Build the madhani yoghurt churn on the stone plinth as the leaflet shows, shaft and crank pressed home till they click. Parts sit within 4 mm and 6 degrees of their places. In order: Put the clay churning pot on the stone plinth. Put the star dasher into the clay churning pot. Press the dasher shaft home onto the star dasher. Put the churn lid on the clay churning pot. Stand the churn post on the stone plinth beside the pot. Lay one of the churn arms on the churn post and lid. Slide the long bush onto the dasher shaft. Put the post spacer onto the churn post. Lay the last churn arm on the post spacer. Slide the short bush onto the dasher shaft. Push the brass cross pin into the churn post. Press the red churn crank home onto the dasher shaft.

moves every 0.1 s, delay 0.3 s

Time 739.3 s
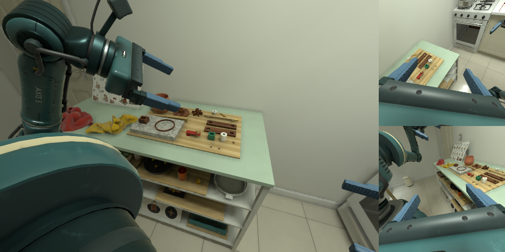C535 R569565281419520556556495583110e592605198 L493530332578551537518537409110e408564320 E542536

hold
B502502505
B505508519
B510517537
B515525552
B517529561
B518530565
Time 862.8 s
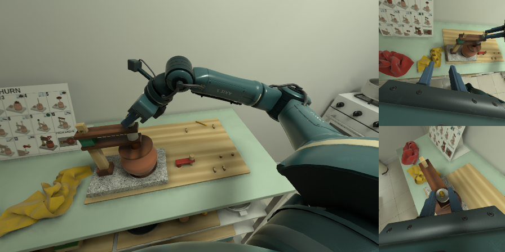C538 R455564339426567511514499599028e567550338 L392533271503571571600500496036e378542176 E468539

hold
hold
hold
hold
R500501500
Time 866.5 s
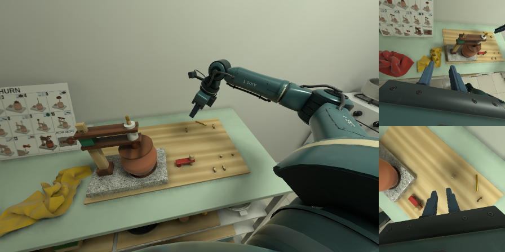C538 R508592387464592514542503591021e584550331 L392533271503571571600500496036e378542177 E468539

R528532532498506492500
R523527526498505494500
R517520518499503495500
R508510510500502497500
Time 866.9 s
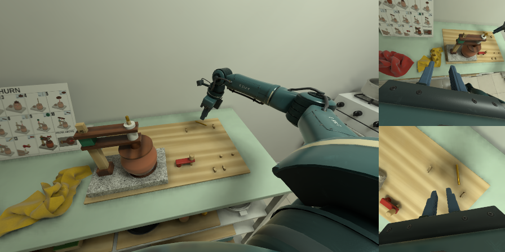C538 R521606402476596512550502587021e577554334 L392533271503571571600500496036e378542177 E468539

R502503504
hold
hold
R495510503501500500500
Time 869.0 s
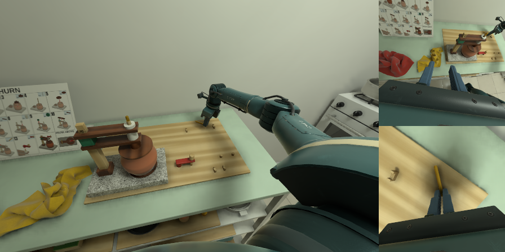C538 R523624411482598512553499585007e564560337 L392533271503571571600500496036e378542177 E468539

R488465486500504500500
R476466474500506500500
R470466468500507500500
R469466467499507500500e508485500
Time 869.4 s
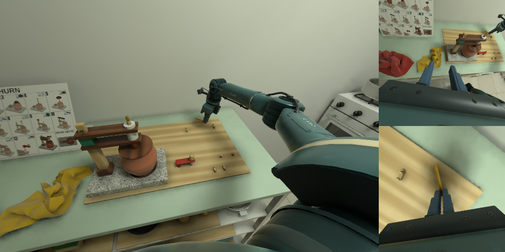C538 R521615409482598513555499584007e568556337 L392533271503571571600500496036e378542177 E468539

R469467467499508500500e503486501
R468467466499508500500
R468467466500508500500
R468466467500508500500
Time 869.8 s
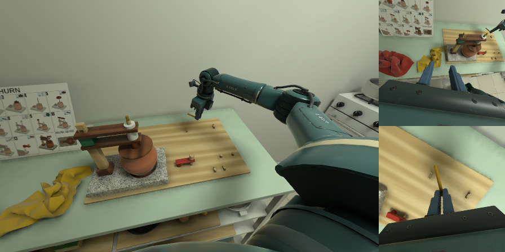C538 R508601395484598515564499577007e573550337 L392533271503571571600500496036e378543177 E468539

R468467467499507500500
R468467467499507500500
R469467466499508500500
R469467466500508500500
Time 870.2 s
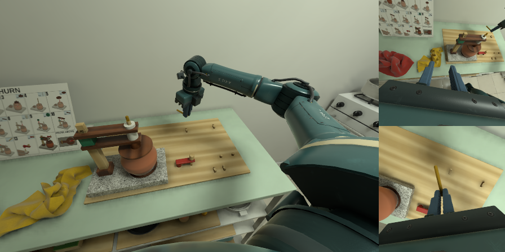C538 R495586381486598517572499569007e569547338 L392533271503571571600500496036e378543177 E468539

R469468467500508500500
R468468467500507500500
R468467467499507500500e467482503
R469467466499508500500e469470500 Le500501501
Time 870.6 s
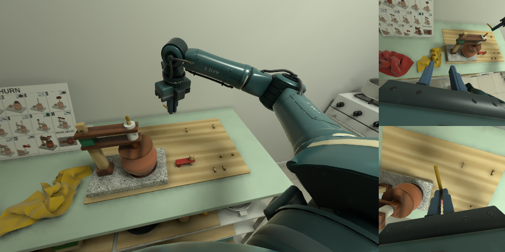C538 R482572366488598518580499560007e558542341 L392533271503571571600500496036e378543177 E468539

R468469465500508500500e470460496
R467473464500508500500e469461493 Le499503502
R465480463500508501500e465468491
R464488461500509501500e462479490
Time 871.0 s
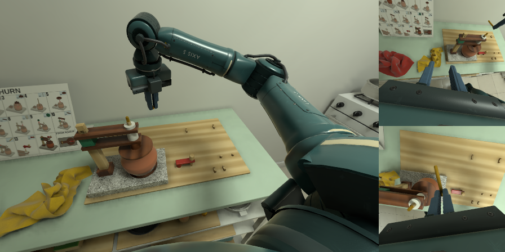C538 R468558352490598519586499551007e545529341 L392533271503571571600500496036e377543177 E468539

R463497460499509500500e458487488
R462503459499509500500e459484484
R462507459500509500500e460487482
R463510459500509501500e457492480
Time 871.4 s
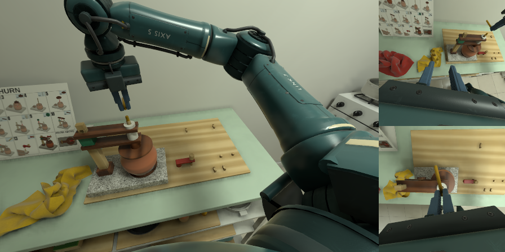C538 R453553335492598520592499539007e528519336 L392532271503571571600500496036e377543177 E468539

R464516461500509501500e459501480
R467520465500508501500
R476523474499506500500
R485522483
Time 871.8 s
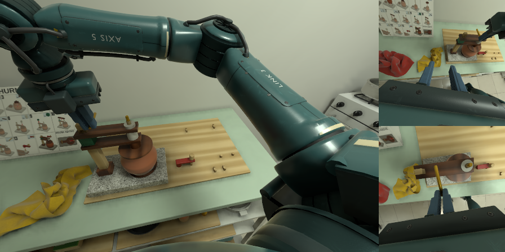C538 R437557318495598521597500526007e510515328 L392532271503571571600500496036e377543177 E468539

R493514492500501501500
hold
hold
hold
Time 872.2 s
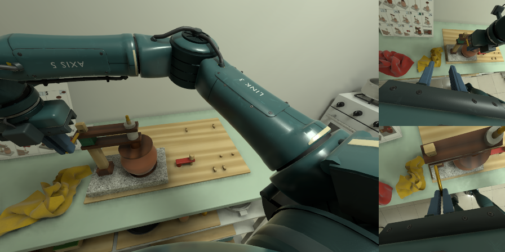C538 R429566310496598521598500520007e502519323 L392532271503571571600500496036e377543177 E468539

R499500507499500499500
R498501513498500499500
R497502513
R498503510499500500500
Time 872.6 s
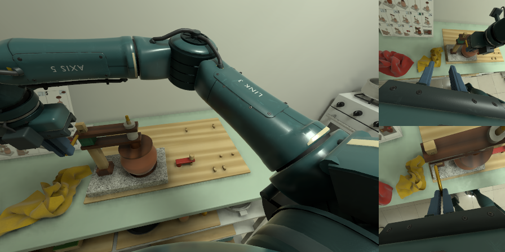C538 R429565311496598520598500520007e502519324 L392532271503571571600500496036e377543177 E468539

R499504506
R500505502
hold
hold
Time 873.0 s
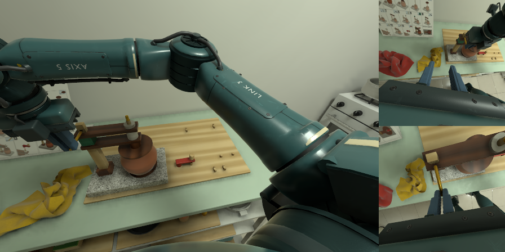C538 R428567315496598518598500520007e502520324 L392532271503571571600500496036e377543177 E468539

hold
R499499500
R499498501499500499500
R499498502
R499499503
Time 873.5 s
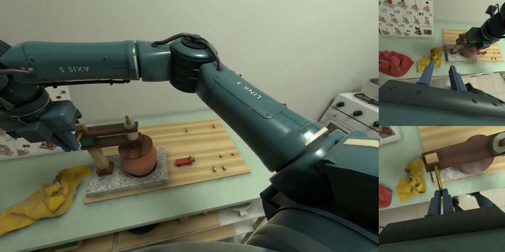C538 R428567315496598519598500520007e502521324 L392532271503571571600500496036e377543177 E468539

R499500503
R499500504
R499500506
R499500507
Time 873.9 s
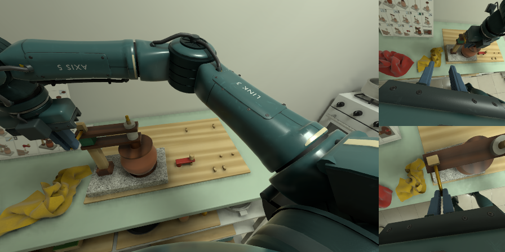C538 R428567316497598518598499520007e502521324 L392532271503571571600500496036e377543177 E468539

R499500505
hold
hold
hold
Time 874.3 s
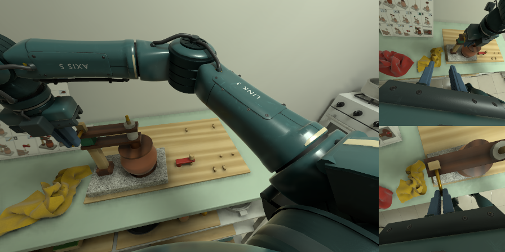C538 R427567318497598518598499520007e502521324 L392532271503571571600500496036e377543177 E468539

R499500504
R498500509
R497501513
R497501515501500500500
R497500513
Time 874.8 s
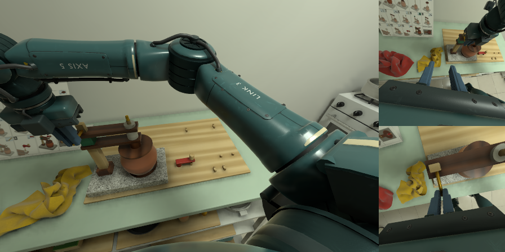C538 R427567320497598518598499520007e502521324 L392532271503571571600500496036e377543177 E468539

R498500510
R499500506
hold
hold
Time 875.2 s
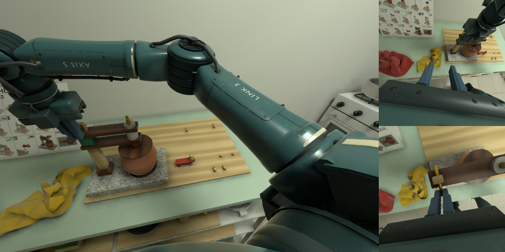C538 R426567326497598519598499520007e501522324 L392532271503571571600500496036e377543177 E468539

hold
R500500500500500501515
hold
R500500500500500500500
hold
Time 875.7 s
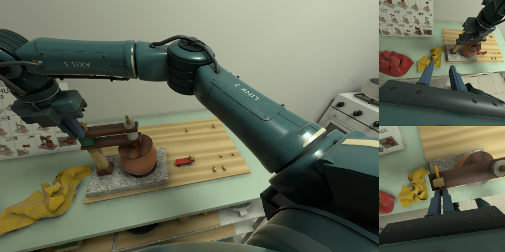C538 R426567326497598519598500520010e502522324 L392532271503571571600500496036e377543177 E468539

hold
hold
R501488498
R502475496500499500516
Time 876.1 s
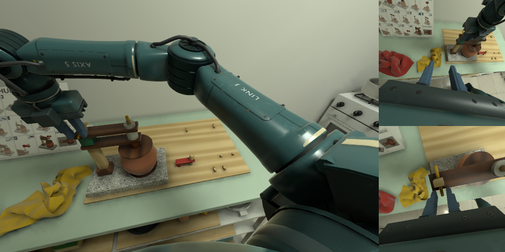C538 R426567326497598519598500520022e502522324 L392532271503571571600500496036e377543177 E468539

R509466497501495502500
R518466501502490503500
R531477508504483506500
R540490513505476508500
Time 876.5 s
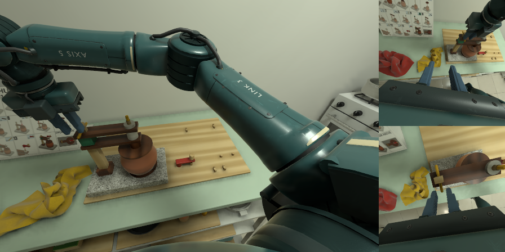C538 R427558325495598519597500523030e503517324 L392532271503571571600500496036e378543177 E468539

R545499516505473509500
R545502516505473509500
R544506515505473508500
R544511515505473508500
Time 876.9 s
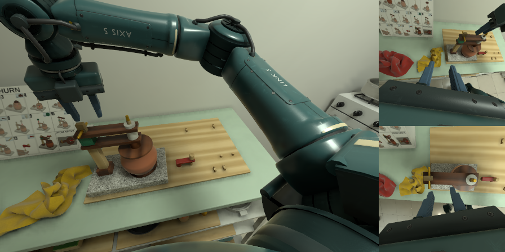C538 R443552330478595522585507553038e526517335 L392532271503571571600500496036e377543177 E468539

R544521515505473508500
R543531514505474508500
R540540512505476508500
R537546511504478507500e562528482
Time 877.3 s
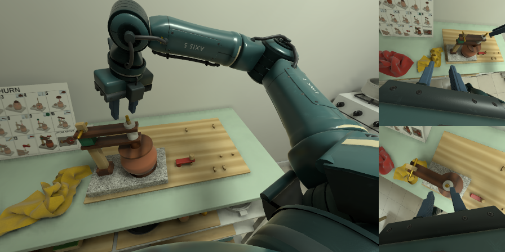C538 R462557336458589516556511582038e556527340 L392532271503570571600500496036e378543177 E468539

R535549510504479507500
R535549509504479507500
R535549509504479506500
R535549509504479506500
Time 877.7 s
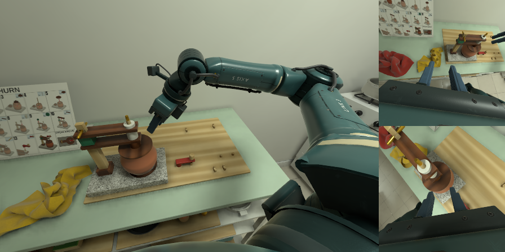C538 R478576341445583506525509596038e582540333 L392532271503571571600500496036e377543177 E468539

R533547509504480507500
R531543509504482506500
R525534507504485505500
R518524504503489503500
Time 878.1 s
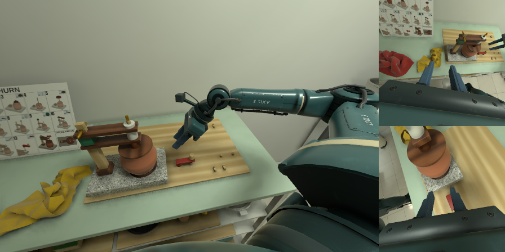C538 R492597345437577493494505600038e597546323 L392532271503571571600500496036e377543177 E468539

R509513502
R503504501500498500500
hold
hold
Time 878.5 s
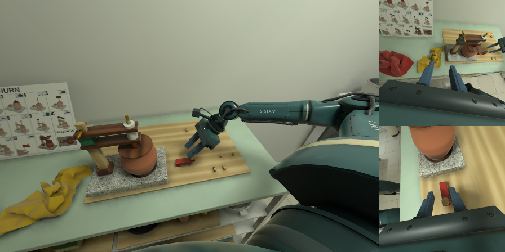C538 R501608347435575486478500598038e600548320 L392532271503571571600500496036e377543177 E468539

R492507498501501500500
R483515497
R478521496501501500500
R479524497
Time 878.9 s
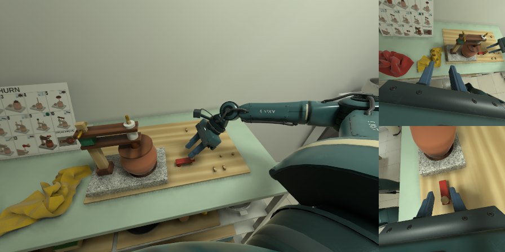C538 R499609347435575486478500598038e599548321 L392532271503571571600500496036e377543177 E468539

R484523497e485507510
R489519498e489505507
R494512499
R497507499500501500500
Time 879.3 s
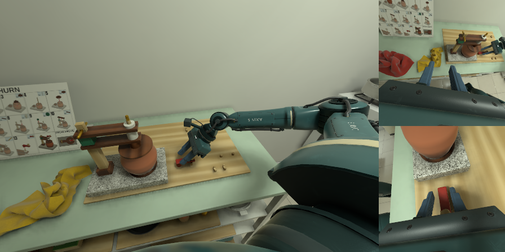C538 R491618346435575487479499598038e592553326 L392532271503571571600500496036e377543177 E468539

hold
hold
R500500500
R500500500500500500462
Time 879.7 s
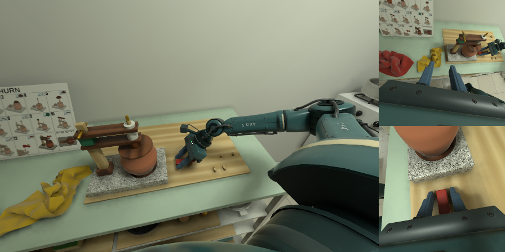C538 R489622345435575488480499598038e590554327 L392532271503571571600500496036e378543177 E468539

hold
hold
hold
hold
hold
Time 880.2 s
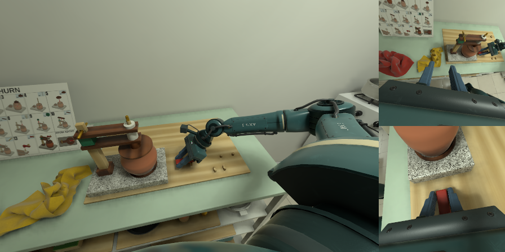C538 R489622345435575488480499598024e590554327 L392532271503571571600500496036e378543177 E468539

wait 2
R500487500
R499471500
R494457500
R488450499
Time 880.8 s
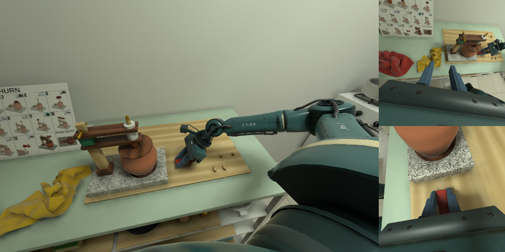C538 R489620345435575488480499598023e591554327 L392532271503571571600500496036e378543177 E468539

R484447498
R482446497
R481446497
R480447497
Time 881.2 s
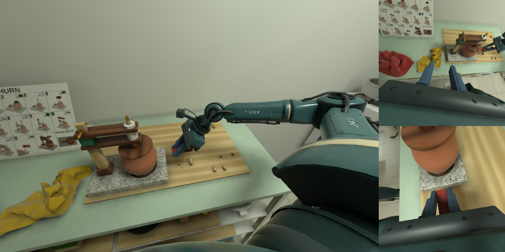C538 R485600345435575488480499598023e591549327 L392532271503571571600500496036e378543177 E468539

R478448497e482485512
R478448497e478482513
R477448497e474482512
R476452497e473484512
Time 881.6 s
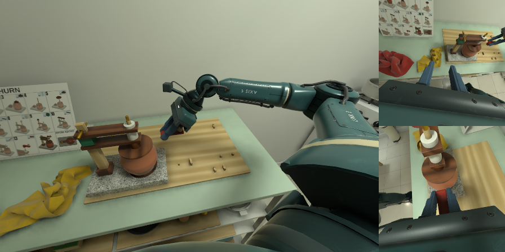C538 R476577343435575487480499598023e585544332 L392533271503571571600500496036e378543177 E468539

R479461498e477484509
R485472498
R492485499
hold
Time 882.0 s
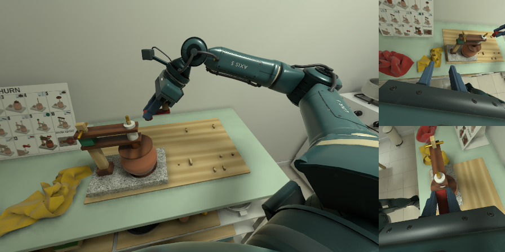C538 R467557342435575487480499598023e574536337 L392533271503571571600500496036e378543177 E468539

hold
R500500500499499500500
hold
R500500500500500500500
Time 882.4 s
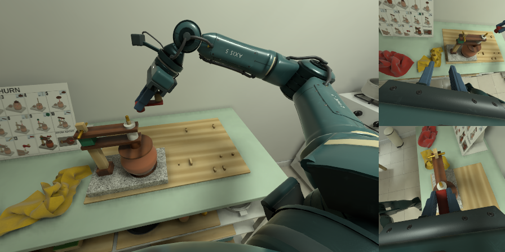C538 R465553342435575487480499598023e571534337 L392532271503571571600500496036e378543177 E468539

hold
hold
R493501498
R486501496
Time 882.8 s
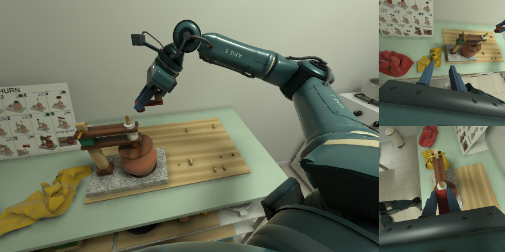C538 R465553342435575487480500598023e571534338 L392532271503571571600500496036e378543177 E468539

R481502494
R479502494501501500500
R483503496
R489504497
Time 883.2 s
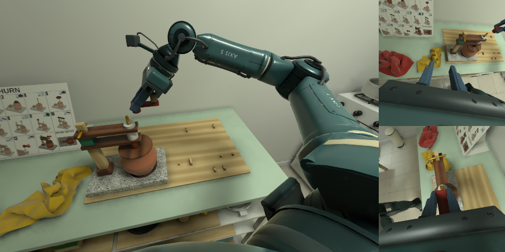C538 R460553340435575486479500598023e567534339 L392532271503571571600500496036e378543177 E468539

R495506498
R498507499
R500507500
R500506501
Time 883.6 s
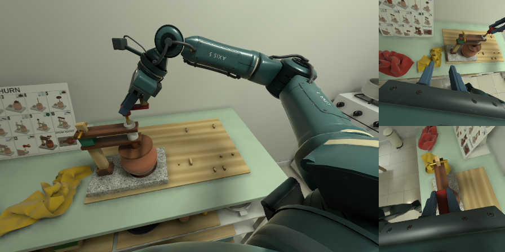C538 R455555339435575488480499598023e563534340 L392532271503571571600500496036e378543177 E468539

R500504500
hold
hold
hold
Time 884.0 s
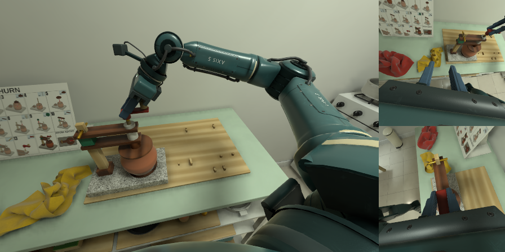C538 R454558339435575488480499598023e563535340 L392532271503571571600500496036e378543177 E468539

R500504500
R500509500
R501512500
R500511500
R500514500
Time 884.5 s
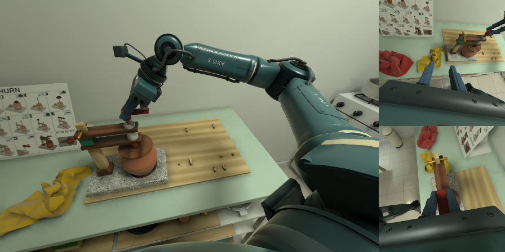C538 R454560339435575488480499598023e563536340 L392532271503571571600500496036e378543177 E468539

R500516501
R500516500
R500516500
hold
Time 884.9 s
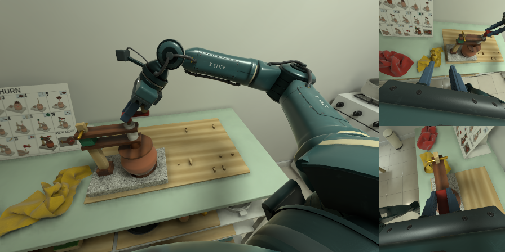C538 R454560339433573488481498598023e564537340 L392532271503570571600500496036e377543177 E468539

hold
R500508500500500498500
R499502500500500499500
R499499500500500500500
R499497500
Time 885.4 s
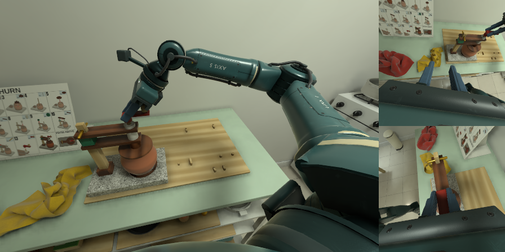C538 R454560339433573488481498598023e564537340 L392532271503570571600500496036e377543177 E468539

hold
hold
hold
hold
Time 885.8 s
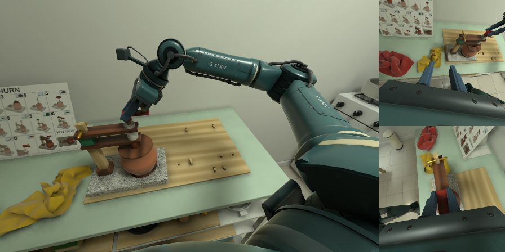C538 R454559339433573488481498598023e564537340 L392532271503571571600500496036e377543177 E468539

R500502500
R500504500500500500515
hold
hold
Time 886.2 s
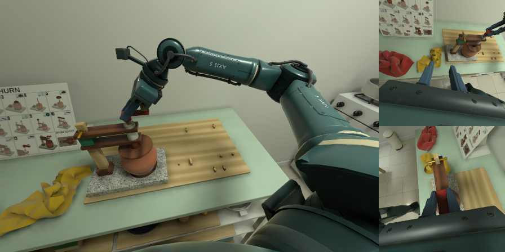C538 R454560339433573488481498598023e564537340 L392532271503571571600500496036e377543177 E468539

hold
hold
hold
R503488501
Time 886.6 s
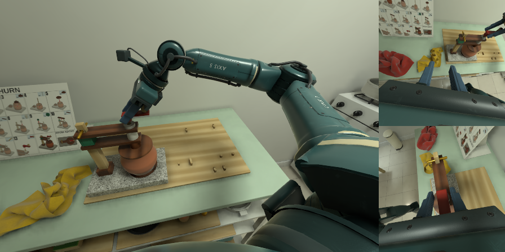C538 R454560339433573488481498598038e564537340 L392532271503571571600500496036e378543177 E468539

R506475501
R513463499
R520458495e513481495
R529459491
R535463488
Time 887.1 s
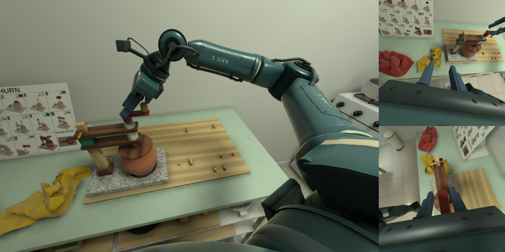C538 R457551339432573488481498598038e565534339 L392532271503571571600500496036e378543177 E468539

R539468486
R540473486
R534481488
R525488491
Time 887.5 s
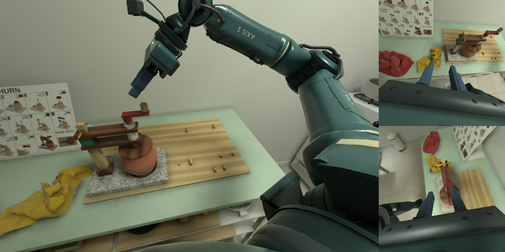C538 R471535334432573488481498598038e576528335 L392533271503571571600500496036e378543177 E468539

R513495495
hold
hold
hold
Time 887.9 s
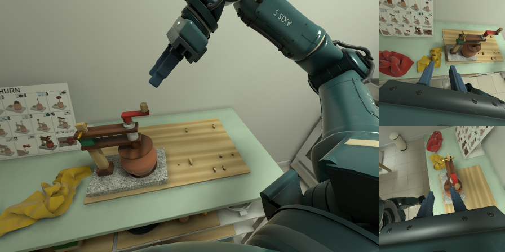C538 R482529330432573488481498598038e584528332 L392532271503571571600500496036e377543177 E468539

R500500500
hold
hold
hold
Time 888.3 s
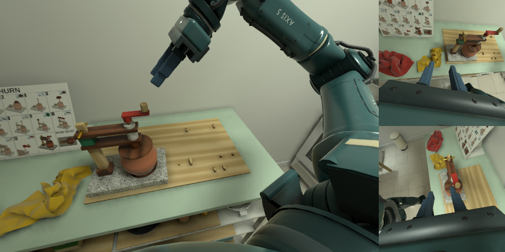C538 R482529330432573488481498598038e584528332 L392532271503571571600500496036e378543177 E468539

hold
hold
hold
hold
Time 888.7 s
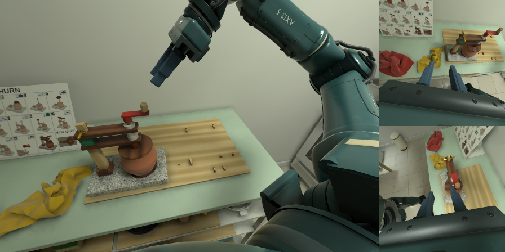C538 R482529330432573488481498598038e584528332 L392532271503571571600500496036e378543177 E468539

done
